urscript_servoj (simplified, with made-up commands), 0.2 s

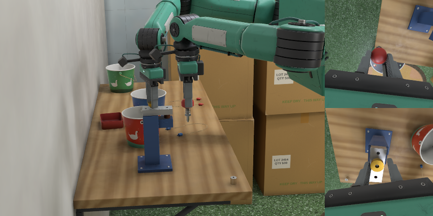R joints 100 26 -106 92 -82 78 -122, 618 -91 224, 0 0 -100, 10 -100 0, 38. L joints 99 37 -93 105 -83 90 -123, 562 142 293, -1 0 -100, -18 -98 0, 34. Torso joints 692. Base. Camera 942 1497 734, -21 -93 -31, -97 23 -3
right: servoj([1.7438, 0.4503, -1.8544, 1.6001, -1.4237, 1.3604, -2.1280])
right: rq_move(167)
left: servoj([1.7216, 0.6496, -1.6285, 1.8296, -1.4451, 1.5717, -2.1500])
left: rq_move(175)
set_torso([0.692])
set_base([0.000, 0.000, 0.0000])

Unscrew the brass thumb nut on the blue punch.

right: servoj([1.7518, 0.4486, -1.8654, 1.5992, -1.4142, 1.3542, -1.6512])
left: rq_move(198)
set_base([0.000, 0.000, 0.0001])
